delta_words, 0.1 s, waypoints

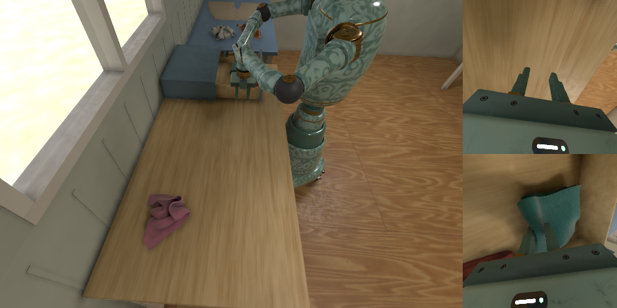R 66 757 1308, 3 88 48, 5 -48 88, 20. L 64 656 889, 0 100 0, 100 0 -5, 40. Base. Camera 813, 1 77 63, 100 -2 0

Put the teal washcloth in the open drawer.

R up 4 near 5 tipaway 0 open 12 L right 1 tipaway 0 B500500500
